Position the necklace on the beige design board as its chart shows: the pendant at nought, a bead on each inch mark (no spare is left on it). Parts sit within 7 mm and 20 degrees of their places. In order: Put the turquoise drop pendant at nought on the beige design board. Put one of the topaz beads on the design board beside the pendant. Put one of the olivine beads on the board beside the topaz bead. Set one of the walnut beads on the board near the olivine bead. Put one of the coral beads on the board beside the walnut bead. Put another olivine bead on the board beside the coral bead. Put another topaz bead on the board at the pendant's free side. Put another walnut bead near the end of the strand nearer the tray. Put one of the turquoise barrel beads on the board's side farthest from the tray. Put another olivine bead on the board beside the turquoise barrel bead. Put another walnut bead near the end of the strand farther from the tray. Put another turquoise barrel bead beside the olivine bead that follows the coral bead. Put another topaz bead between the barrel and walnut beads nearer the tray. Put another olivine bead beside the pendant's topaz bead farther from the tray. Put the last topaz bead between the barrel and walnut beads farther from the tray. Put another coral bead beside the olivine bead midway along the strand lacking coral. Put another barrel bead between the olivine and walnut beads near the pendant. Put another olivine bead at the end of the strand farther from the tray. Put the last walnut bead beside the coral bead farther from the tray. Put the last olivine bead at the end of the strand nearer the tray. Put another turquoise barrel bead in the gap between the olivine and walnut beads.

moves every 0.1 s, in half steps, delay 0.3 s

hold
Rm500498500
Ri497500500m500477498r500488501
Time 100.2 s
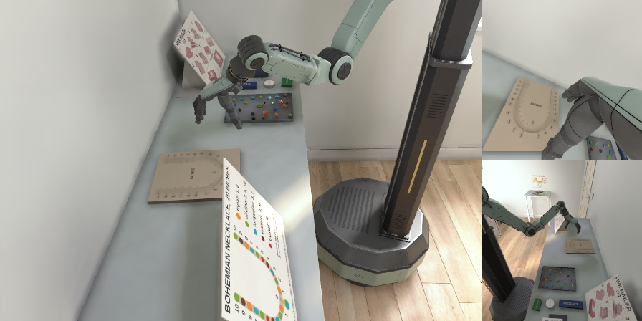C540 R469658484500600500407500537115t519487648i527625649m505626650r484626645e564636520

Ri495500500m501448482r500451492
Ri493500499m502437455r502430465
Rm502456450r503443438
Rm502482466r503475446
hold
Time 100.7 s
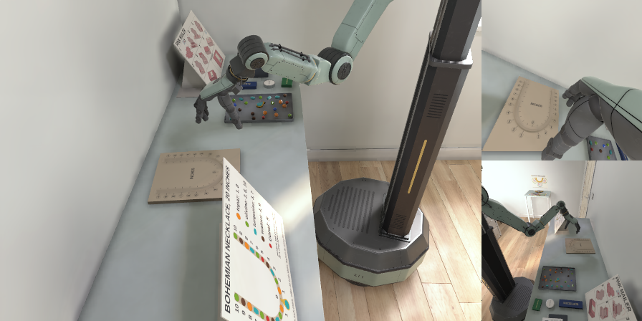C540 R469658484500600500407500537105t519487648i524625649m505597645r484605646e564636520

Rm500499492r500500492
hold
B497500503
B490500510
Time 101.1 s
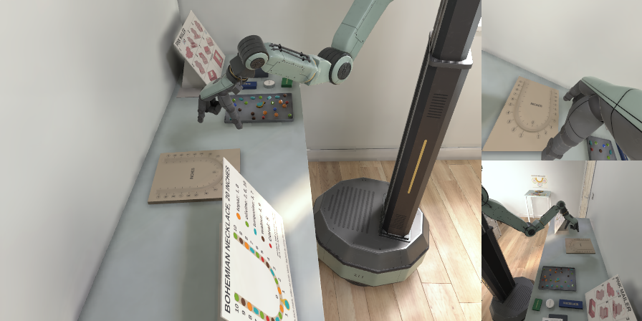C540 R469657484500600500407500537081t520487647i520621650m508553595r486549582e564636520

B480500520
R506496495 B471499530
B462499539
R506498495 B455498545
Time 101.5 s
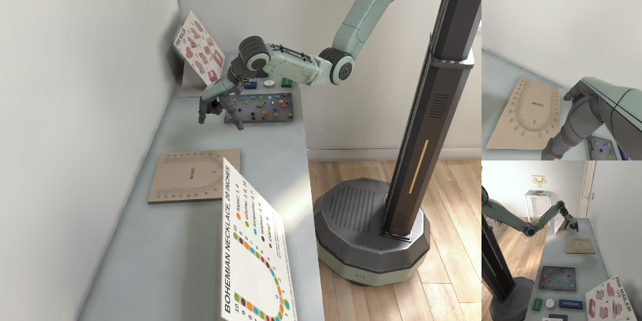C540 R471658481500600500407501536081t520487647i520621650m507553590r486548580e566636519

B449498551
B445497554
B443497557
B442497558
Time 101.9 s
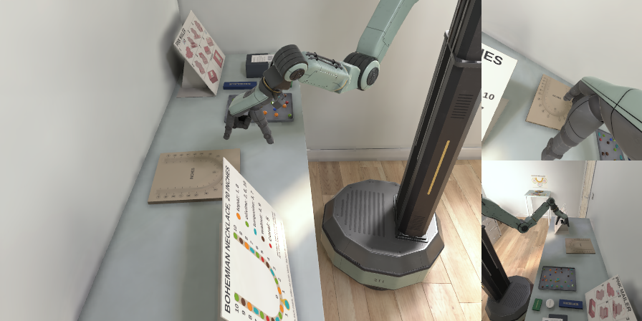C540 R496658457500600500403500525081t520487647i520621650m507553590r486548580e585636506

R501498502 B443497556
B446497554
B450498549
B456498542
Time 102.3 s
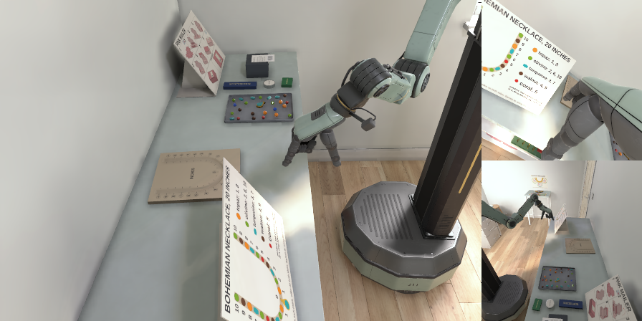C540 R539658426500600500400500508081t520487647i520621650m507553590r486548580e618636490

B464498536
B473499527
R494502502 B483499516
R491502504 B492499507
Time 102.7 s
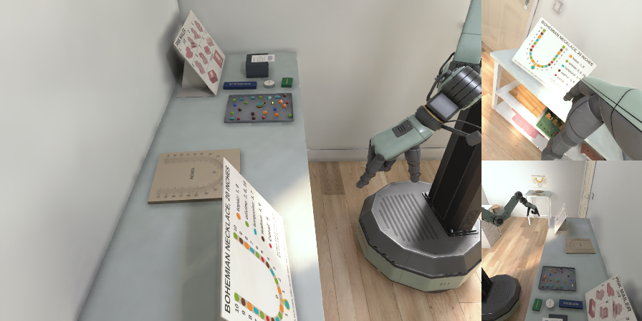C540 R581657406500600500400500492081t520487647i520621650m507553590r486548580e648636481

B502500505
B512500511
B521500521
R498502497 B530500531
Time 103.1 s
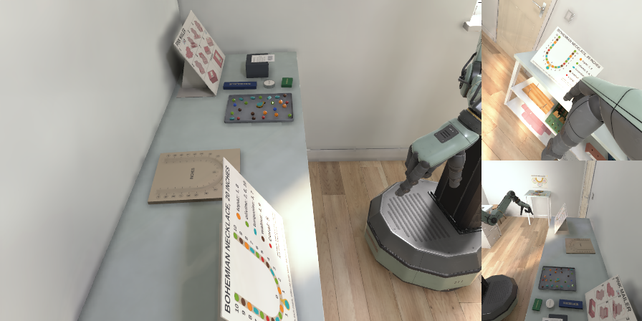C540 R597657401499600500401500486081t520487647i520621650m507553590r486548580e660636480

R499502496 B538501540
B545502547
R499502498 B550502550
B554502553
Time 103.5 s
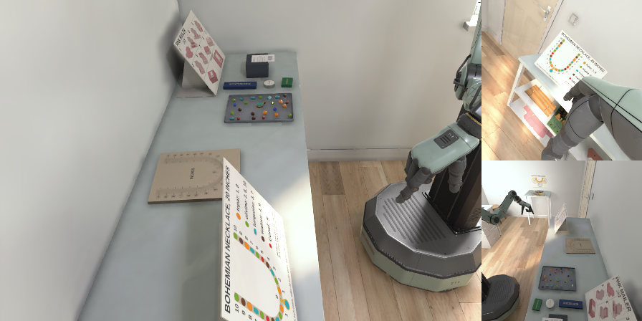C540 R595657394500600500402500481081t520487647i520621650m507553590r486548580e655636476

B557503557
R502500499 B559503559
B559503557
B557503556
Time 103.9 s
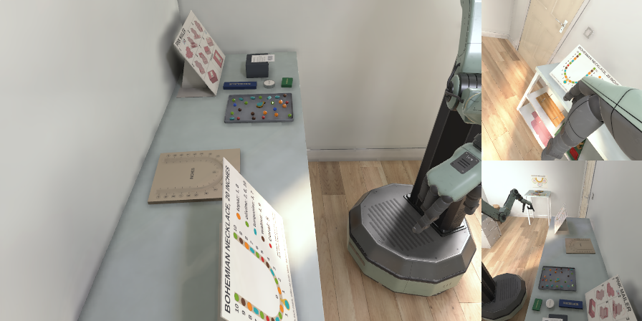C540 R597657374500600500406500467081t520487647i520621650m507553590r486548580e644636464

B554503553
B549503548
B542502541
R501500502 B535502533
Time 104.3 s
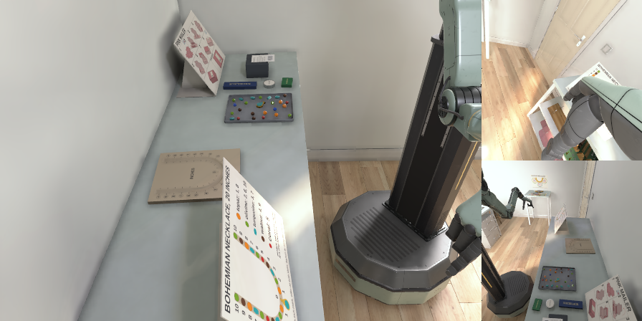C540 R603658351500600500413500450081t520487647i520621650m507553590r486548580e633636448

R500498503 B528501526
B519501517
R498498504 B510501508
hold
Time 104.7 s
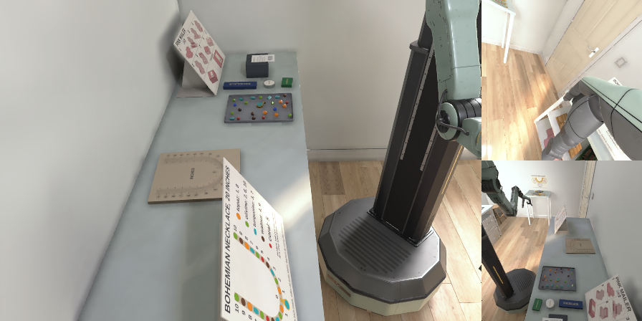C540 R610658335500600500421500439081t520487647i520621650m507553590r486548580e627636435

hold
hold
hold
hold
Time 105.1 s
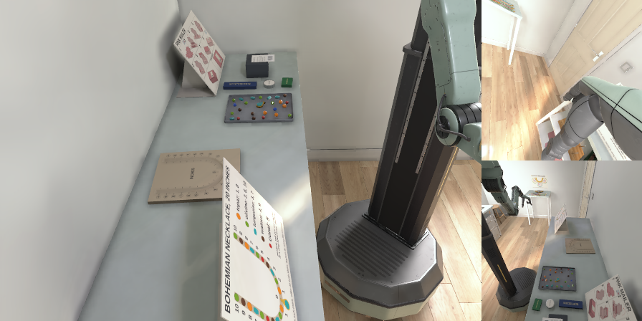C540 R611658331500600500423500437081t520487647i520621650m507553590r486548580e625636431

hold
hold
Re500506497
R500498500e501510494
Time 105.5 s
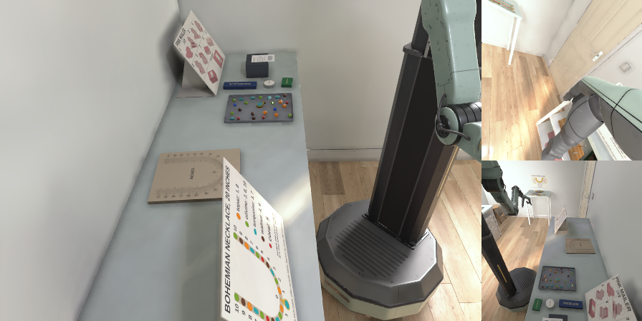C540 R611658331500600500423500437081t520487647i520621650m507553590r486548580e625636432

Re501512492
Re501514492
Re500518490
Re500522487
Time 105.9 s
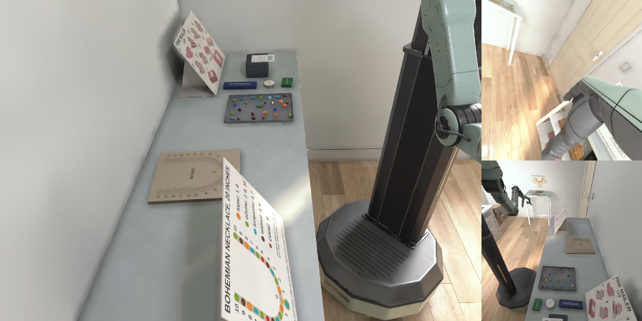C540 R611657331500600500423500437081t520487647i520621650m507553590r486548580e625638431

Re502522486
R500498500e501522484
R500498500e501524484
Re502524483
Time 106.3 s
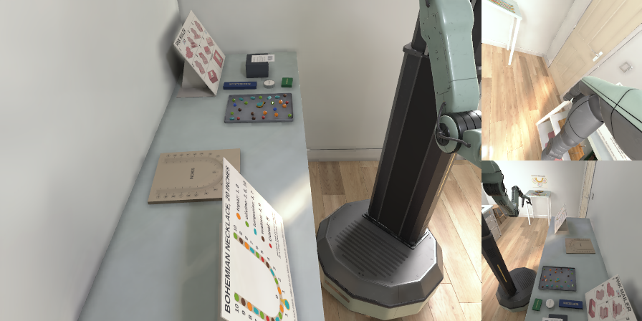C540 R611658331500600500423500437081t520487647i520621650m507553590r486548580e625642429

Re501522482
Re502522483
Re502522483
Re501522482
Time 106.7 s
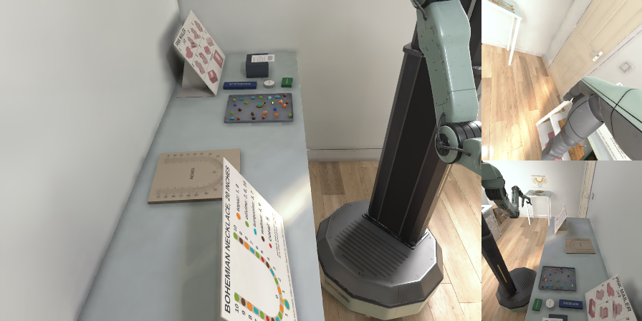C540 R611657331500600500423500437081t520487647i520621650m507553590r486548580e625647426

Re501522482
Re501520482
Re502520483
Re502520483
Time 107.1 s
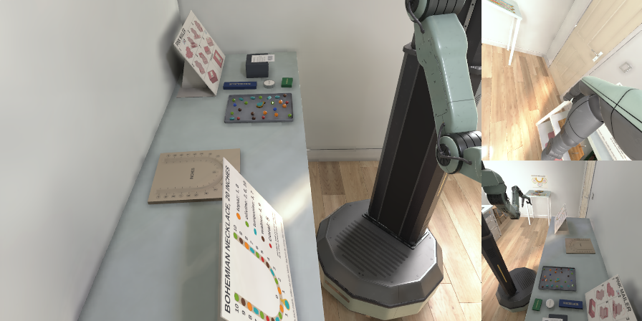C540 R611657331500600500423500437081t520487647i520621650m507553590r486548580e626652422

Re501518484
R500500500e500514487
Re500510490
Re500508493
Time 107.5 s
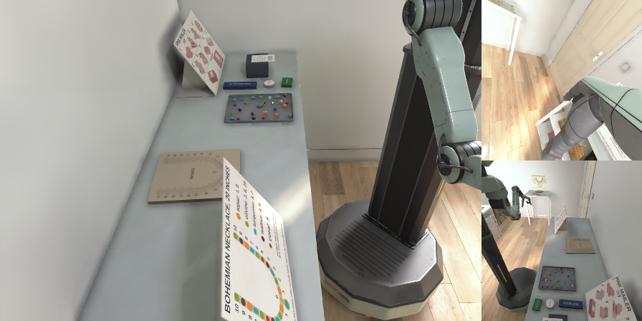C540 R611657331500600500423500437081t520487647i520621650m507553590r486548580e626657418

R500502500
Re500504497
hold
hold
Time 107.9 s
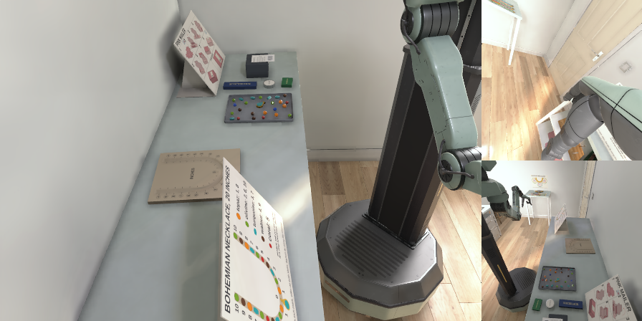C540 R611657331500600500423500437081t520487647i520621650m507553590r486548580e626659416

hold
R497502502i500501500
R486512511499502498500t500503501i500497500
R473522521t500507501i500493500
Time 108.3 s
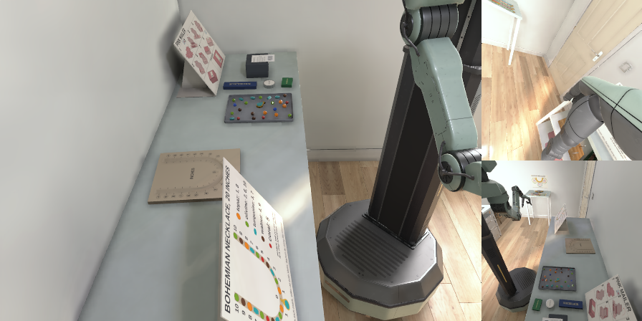C540 R611657331500600500423500437081t520487647i520621650m507553590r486548580e626660415

R457534533498504497500t500510501i500491500
R445544544496506498500t500511500i500491500
R435552554496508498500t500510500i500491500
R430556560495510496500t500510500i500490498
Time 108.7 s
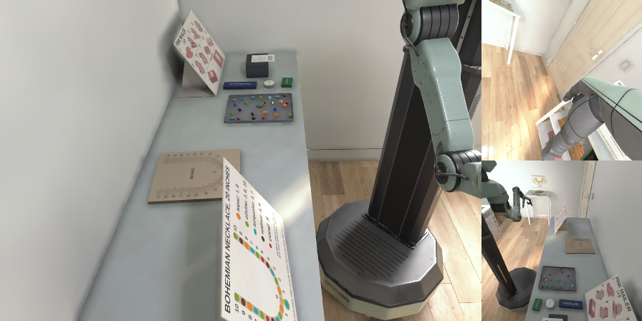C540 R608660333501600499422500437075t520490648i520616650m507553590r486548580e625663417

R428554564496510495500t500510500i500489492
R428552567498510497500t500510495i501490486
R429550569497512500500t500510488i502491484
R430546573497512500500t501509484i502492489
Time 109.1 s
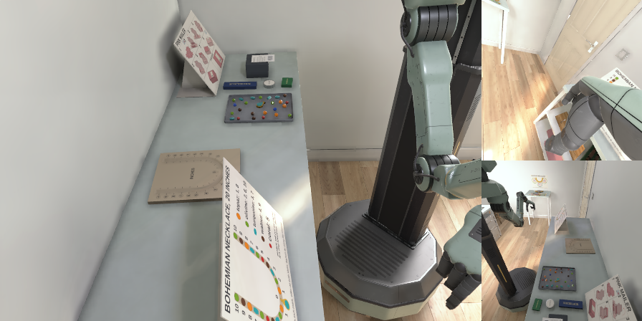C540 R595671345503600495419500442055t520504649i520604650m507553590r486548580e617675429

R432542576499512498500t502507486
R433540578499514498500t501506491i500497499
R436536581499516498500t501505496i501496500
R437532583500518500500
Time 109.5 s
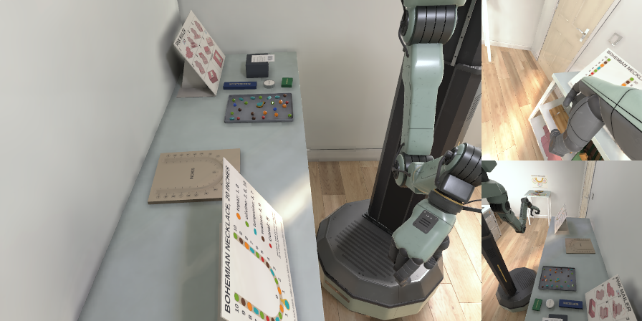C540 R579682360504600492414500449034t521518637i522589632m507553590r486548580e610685445

R440528586501518502500t500502500i500497500
R442524589501518502500t500502500
R444520592501518502500t500503500
R447516595503520500500t500502499i500498499
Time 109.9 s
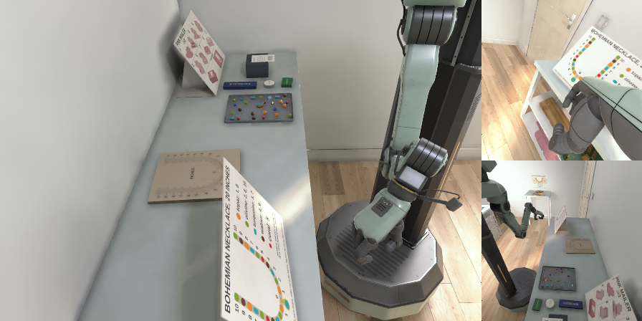C540 R564690378505599490408500460024t522525629i523584631m507553590r486548580e607692460

R450512596503520500500t501503499i501496499m500500497r500500497
R452510596503520500500t501500500i500501500m501500500r500499500
R454508598504522502500t500501501m500500501r500500501
R455506599504522502500
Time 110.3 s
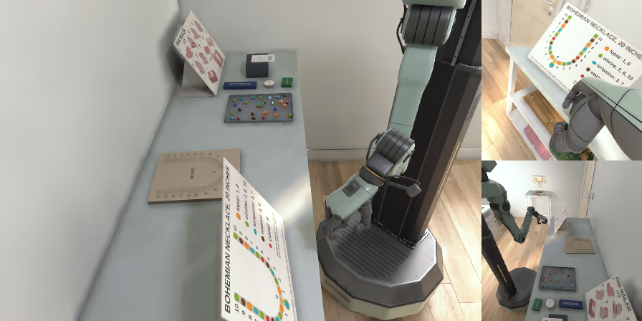C540 R552695399503599490404500473021t522528629i523583630m507553590r486548580e608696474

R458504600504522502500
R459502601506522501500
R460500603506522501500
R462500602506522501500
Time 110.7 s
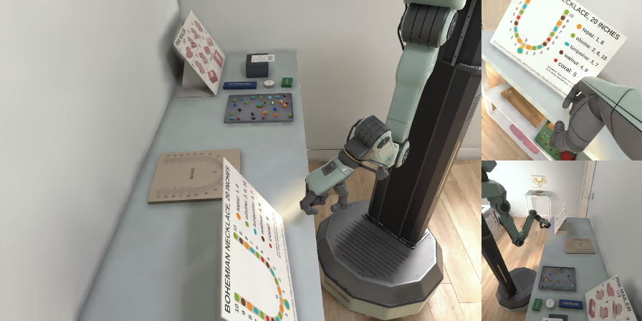C540 R540697424501600490400501491019t522529629i523584630m508553590r486548580e611698486

R463502601506522501500
R464502602506522501500
R467500605506522501500
R470502606506522501500
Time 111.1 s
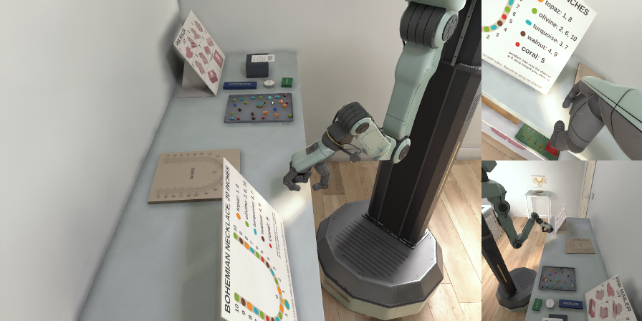C540 R532697444500600492400501505019t522530629i523584630m508553590r486548580e612699490

R470502606506522501500
R472502606503522500500
R474502605503522500500
R475502606506520501500
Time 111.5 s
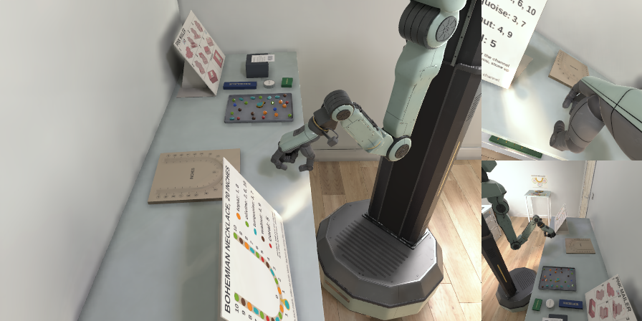C540 R525697468500600494402501522019t522530629i523584630m508553590r486548580e614699493

R476502608506520501500
R479502608504522499500
R482502609504522499500
R482502609504520499500
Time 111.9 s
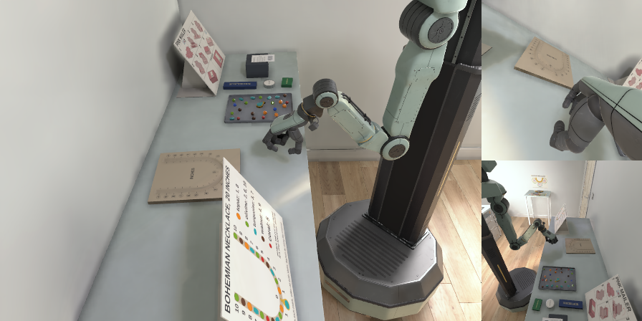C540 R520698492499600496407501537019t522530629i523584630m508553590r486548580e613699495

R484502608504520499500
R485502609504520499500
R486502611503520500500
R488502610503520500500
